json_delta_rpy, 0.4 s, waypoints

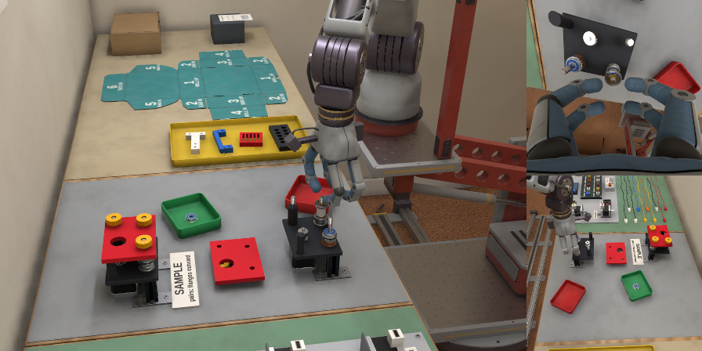R 569 459 910, 0 -1 -100, 24 -97 1, 27, tips 18 -22 131, 18 21 131, -18 22 131, -18 -21 130. Camera 839 1392 1502, -14 -86 -50, -99 16 0

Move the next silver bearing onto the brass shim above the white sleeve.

{"arm": {"position": {"x": 4.4, "y": 17.6, "z": 15.5}, "rotation": {"roll": 0.4, "pitch": 0.4, "yaw": 26.7}, "grip": 0.21, "thumb": {"thumb_x": 0.0, "thumb_y": -0.3, "thumb_z": 0.0}, "index": {"index_x": 0.0, "index_y": -0.1, "index_z": 0.1}, "middle": {"middle_x": 0.0, "middle_y": -0.4, "middle_z": -0.1}, "ring": {"ring_x": 0.0, "ring_y": -0.1, "ring_z": -0.1}}}
